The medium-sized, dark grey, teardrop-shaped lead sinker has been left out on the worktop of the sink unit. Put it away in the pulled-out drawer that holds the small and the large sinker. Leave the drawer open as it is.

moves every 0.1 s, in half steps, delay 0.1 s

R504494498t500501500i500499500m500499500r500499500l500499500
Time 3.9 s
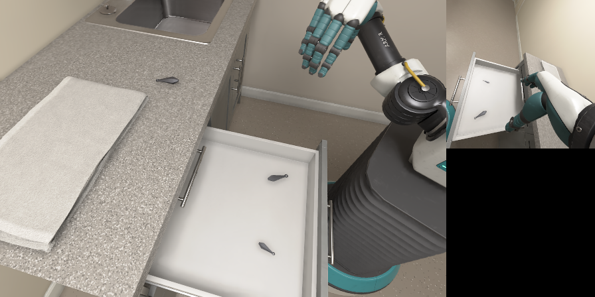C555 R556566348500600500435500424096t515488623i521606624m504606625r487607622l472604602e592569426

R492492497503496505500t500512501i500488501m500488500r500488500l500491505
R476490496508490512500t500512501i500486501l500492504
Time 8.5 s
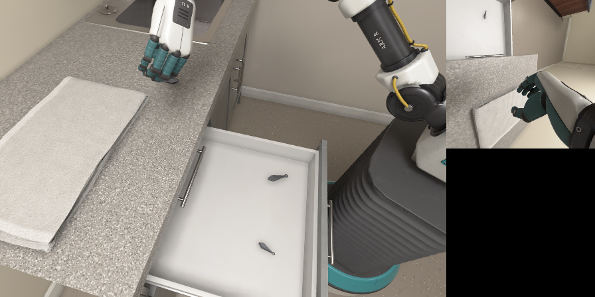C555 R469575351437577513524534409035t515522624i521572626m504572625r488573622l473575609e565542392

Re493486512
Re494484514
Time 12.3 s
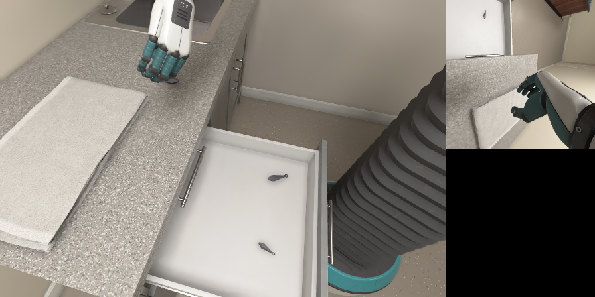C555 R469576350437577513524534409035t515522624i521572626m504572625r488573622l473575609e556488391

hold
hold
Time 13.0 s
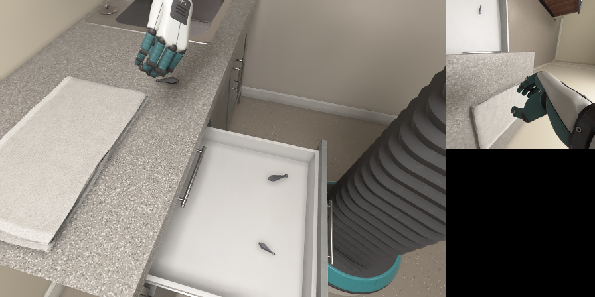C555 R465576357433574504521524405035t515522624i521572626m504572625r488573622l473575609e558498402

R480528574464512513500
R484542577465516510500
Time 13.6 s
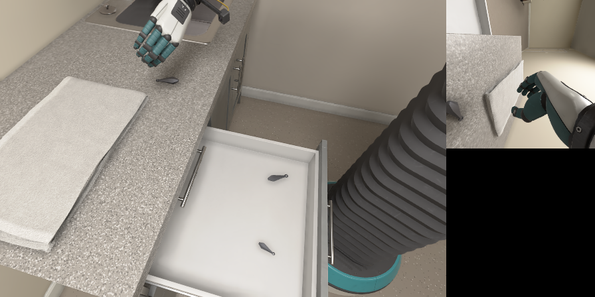C555 R460590379428569492504492400035t515522624i521572626m504572625r488573622l473575609e564525415

R527552560483518479500
R527538547487514482500
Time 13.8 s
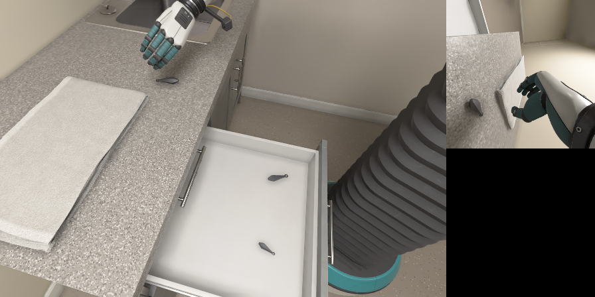C555 R462597386432573491496485401035t515522624i521572626m504572625r488573622l473575609e565529416

R526526534490510485500
R518510518
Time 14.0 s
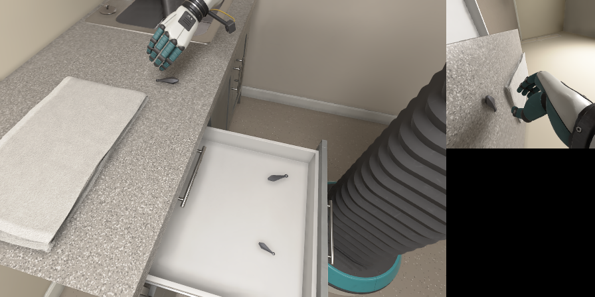C555 R464601390436576491491481402035t515522624i521572626m504572625r488573622l473575609e566531416

hold
hold
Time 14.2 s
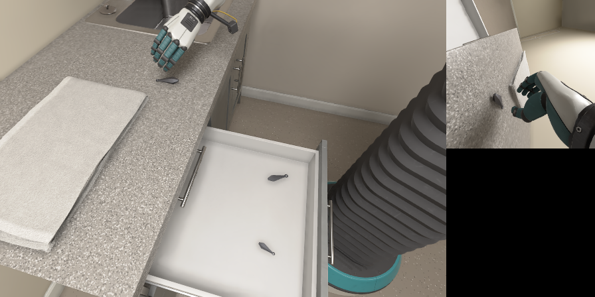C555 R465603392438578491489480403035t515522624i521572626m504572625r488573622l473575609e566531416

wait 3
R507492496
R509492496500502500500
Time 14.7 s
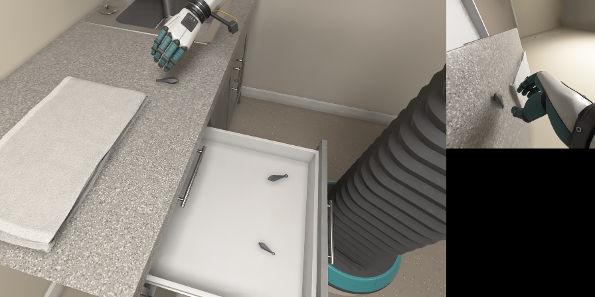C555 R465603392438578491489480403035t515522624i521572626m504572625r488573622l473575609e566531416

hold
hold
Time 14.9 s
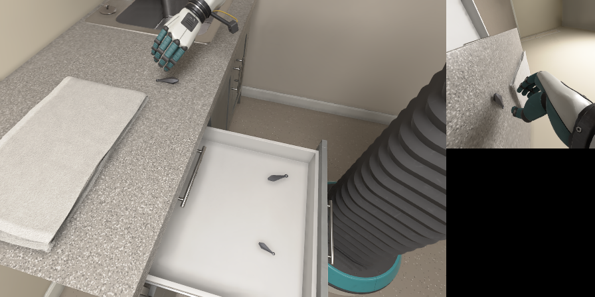C555 R465603392438578491488480403035t515522624i521572626m504572625r488573622l473575609e566530416

hold
R507522496503502505500
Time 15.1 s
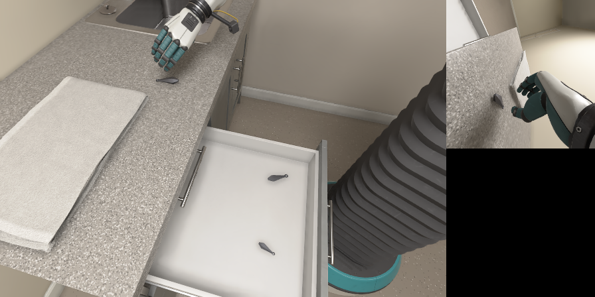C555 R465603392438578491488480403035t515522624i521572626m504572625r488573622l473575609e566530416

R510552493505506511500
R511566490507508514500
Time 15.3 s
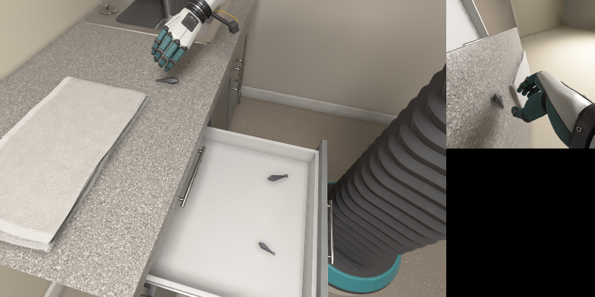C555 R466605392437577493488481403035t515522624i521572626m504572625r488573622l473575609e567533416

R507556492508508516500
R506542495506506513500
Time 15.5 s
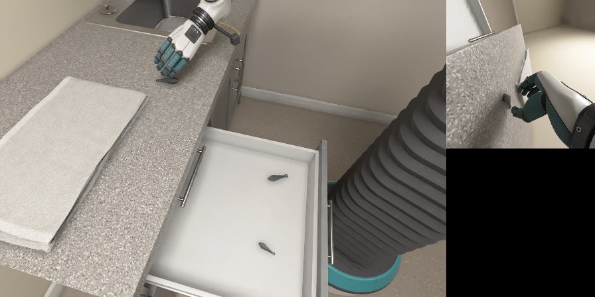C555 R466612391433574496486482403035t515522624i521572626m504572625r488573622l473575609e568538416

R506528495503504510500
R505512497
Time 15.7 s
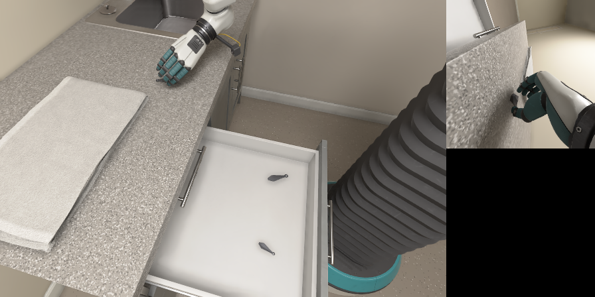C555 R466616391430571499485483403035t514522624i521572626m504572625r488573622l473575609e569541416

R506506499501502502500
Rt505499500
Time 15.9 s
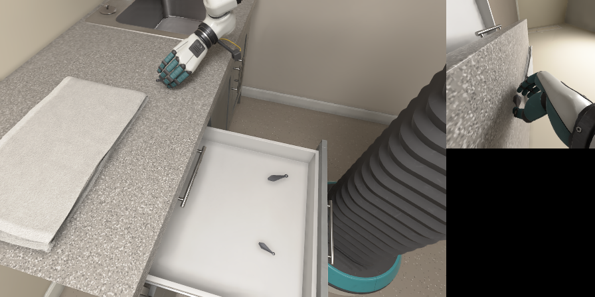C555 R466617391428570499485483403035t511522624i521572626m504572625r488573622l473575609e569542416

Rt505505501i500493500m500494500r500494500l500494500
Rt505511501i500487500m500488500r500488500l500488500
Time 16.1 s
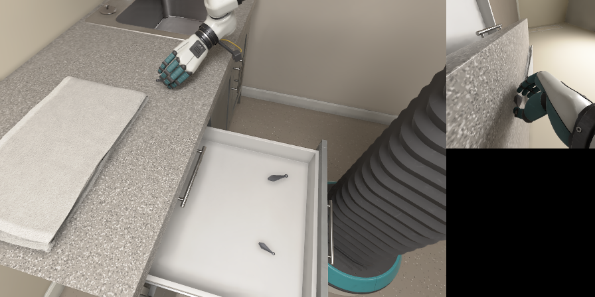C555 R466617391428570500484484403033t510523624i521571626m504571625r488571622l473574609e569542416

Ri500487500m500488500r500487500l500488500
Rt504509500i500491499r500494500
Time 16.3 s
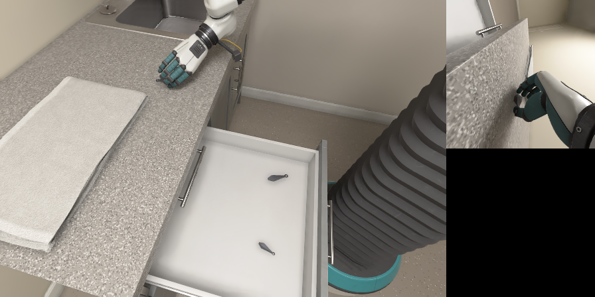C555 R466617390428570500484483403019t512530625i521565627m504562625r487562622l472565609e569542416

Rt503499500i500491499m500495500r500495500l500495500
Rt503506498i500491497m500500499r500495500l500494500
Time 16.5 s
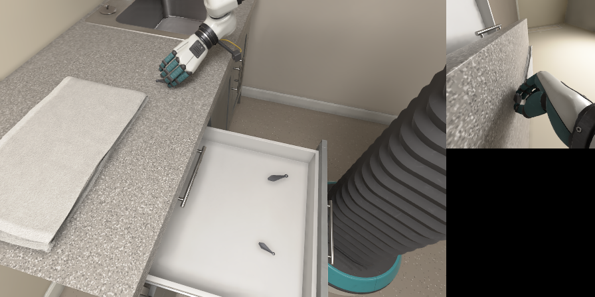C555 R466617390428570500484483403016t512531625i521564627m504560625r488560622l473562609e569542416

R504504503t504513496i500489497m500499499
R504504503t504520493i500487495m500498498
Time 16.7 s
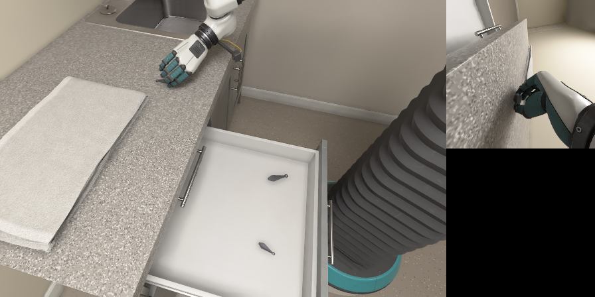C555 R466617390428570499484483403014t513532624i520563627m504559625r487556622l472557609e569542416

R504502503t503517495
R504496503502498499500i500486495m500496498r500499500
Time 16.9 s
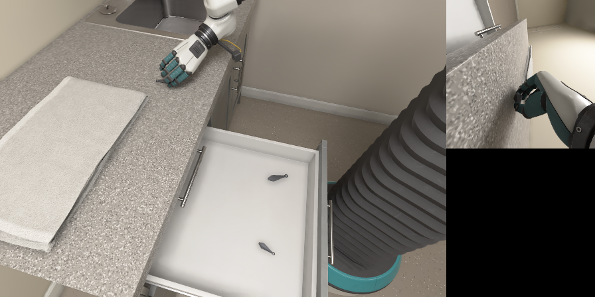C555 R466617390428570499484483403012t514535623i520564626m504559624r488555622l472557609e569542416

R502488504500496500500t502514496
R497474504499492498500i500485496
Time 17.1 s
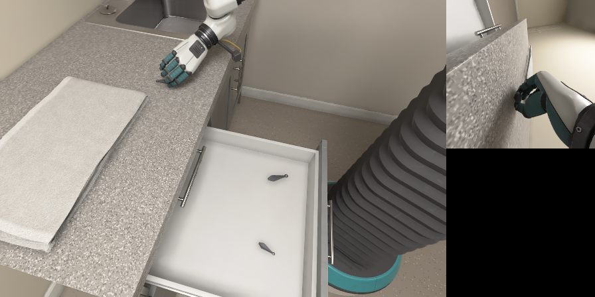C555 R466617390428570499485483403011t514535624i521563626m504559624r488555622l472557609e569542416

R496458502497490499500t501511497i500488497m500498500
R496444502497488499500t501509497i499490497
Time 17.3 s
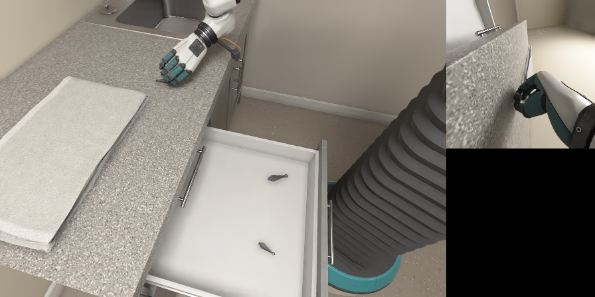C555 R465614391429570496488482402010t514534624i522562626m504558624r488554622l472556609e568541416

R502444504497486499500t501510497m500500501
R502458504497490499500t502511496
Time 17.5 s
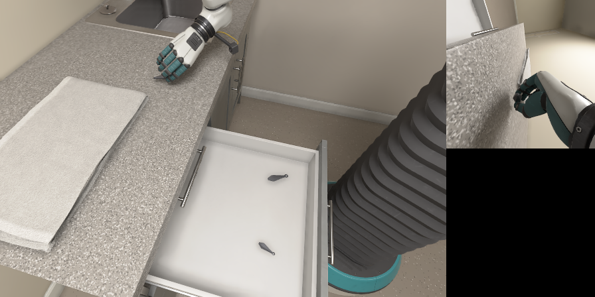C555 R464610391429570493491481402010t513534624i521561626m504558624r488554622l472556609e567538416

R504476500t502513496i499490497
Rt502515495i499489497m501499499
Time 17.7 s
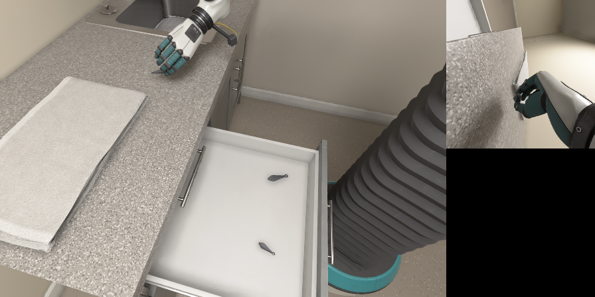C555 R464607392430570490495480402011t513534624i521562626m504558625r488554622l472556609e567537415

R505494497t502515495i499488496m501498499
Rt502516495i499486496m500497499r500499500l500499500
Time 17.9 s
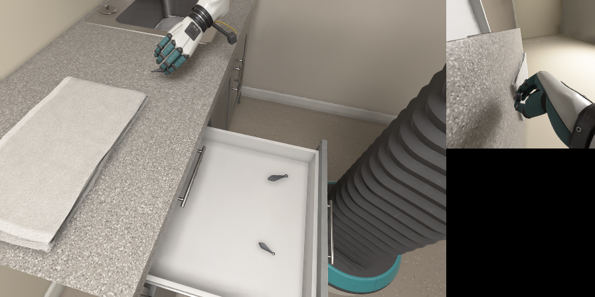C555 R464607392430570490495480402010t513535624i521562626m504558624r488554622l472556609e567537415

R509488482498494501500
R515472457496484500500
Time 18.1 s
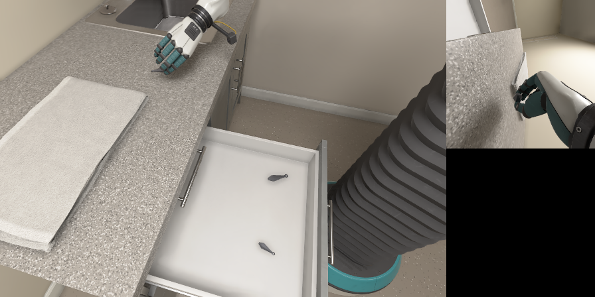C555 R464607392430570490495480402010t513535624i521562626m504557624r488554622l472556609e567537415

R522468427492474502500
R530476403491472504500
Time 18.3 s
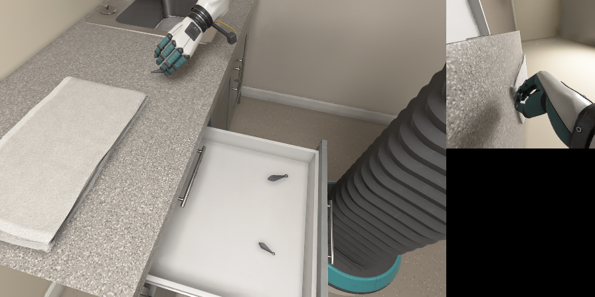C555 R465604387431570484501478402010t513534624i521561626m504557624r488553622l472556609e566536415

R541488389491470504500
R549488385492470502500
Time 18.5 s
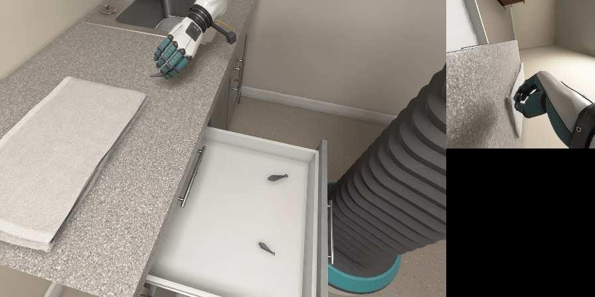C555 R469603374432568473513475404010t513534624i521561626m504557624r488553622l472556609e567537415

R555486389491470500500
R563488392491470500500
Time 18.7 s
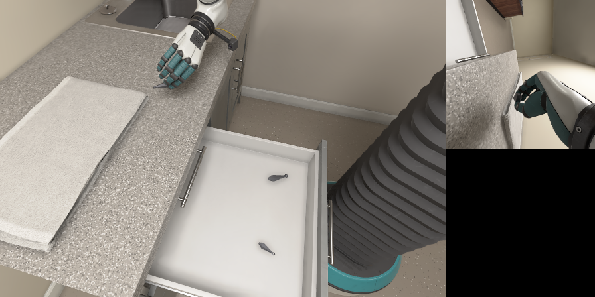C555 R474602363435567465522473406010t513534624i521561626m504557625r488553622l472556609e567537415

R570494397490472498500
R577502402489474496500
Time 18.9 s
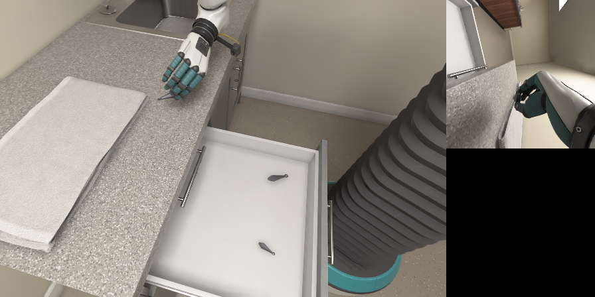C555 R480602353439566457531470410010t513534624i521561626m504557624r488553622l472556609e567538415

R581516411489476496500
R586532420491478495500
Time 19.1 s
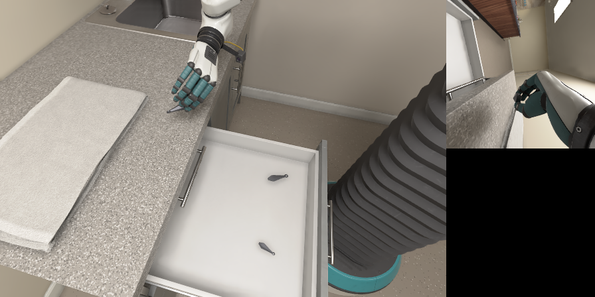C555 R487603344443566450537466414010t513534624i521561626m504557624r488553622l472556609e568540415

R587550431494482496500
R584564444494488496500
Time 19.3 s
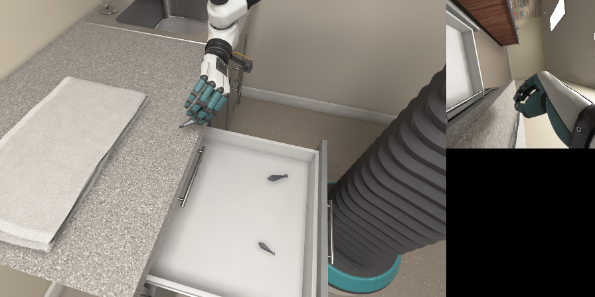C555 R493606338447565446541464416010t513534624i521561626m504557625r488553622l472556609e570545415

R582578453495492498500
R577586462496494497500
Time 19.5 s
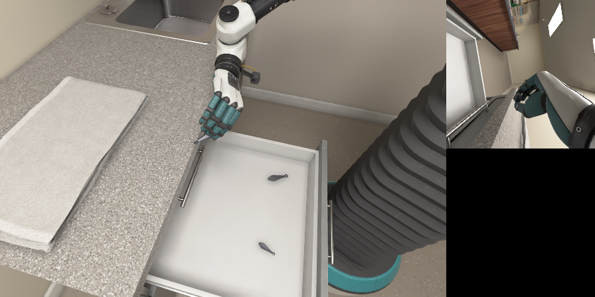C555 R501613333449565443544462419010t513534624i521561626m504557624r488553622l472556609e573551415

R577592467
R576596469500500500500
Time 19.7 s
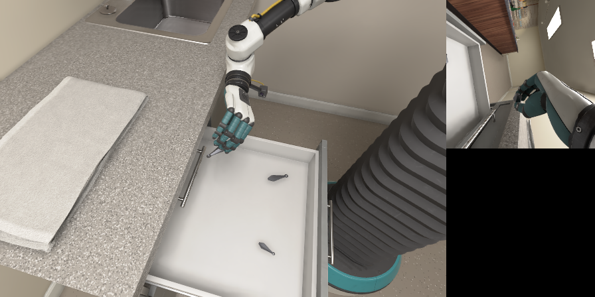C555 R509622329451564441545461420010t513534624i521561626m504557624r488553622l472556609e577559413

R574596473
R574596475503504501500
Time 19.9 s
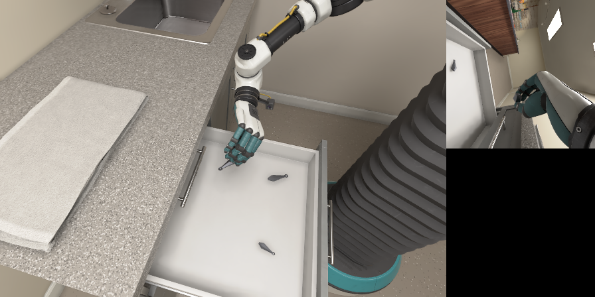C555 R516631327451564441545461420010t513534624i521561626m504557624r488553622l472556609e582566412

R571596477505504502500
R574598477506504504500
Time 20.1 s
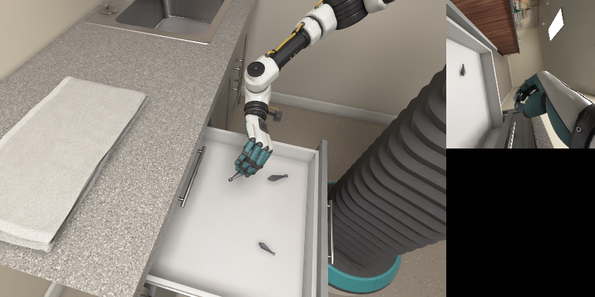C555 R524643324449564443544462419010t513534624i521561626m504557624r488553622l472556609e588573410

R571600477507504505500
R567600478509504505500
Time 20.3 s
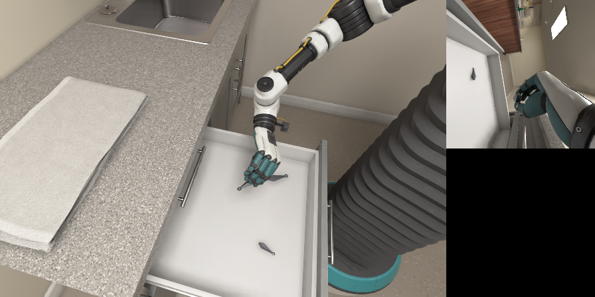C555 R531653322447565445544465417010t513534624i521561626m504557624r488553622l472556609e594580406

R565600477512504505500
R563604478513504505500
